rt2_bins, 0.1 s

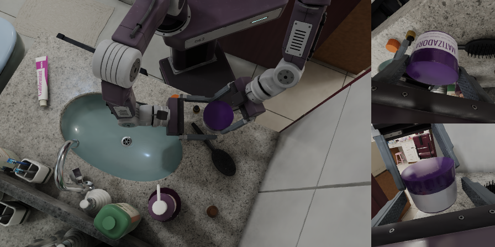R 394 -163 87, 33 92 -22, 94 -34 0, 110. L 400 -144 118, 0 -61 -79, 100 0 0, 93. Camera 594 -332 1005, -23 9 -97, 35 94 0

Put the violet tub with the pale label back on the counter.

0 124 112 132 125 126 129 1 128 128 128 128 128 128 66
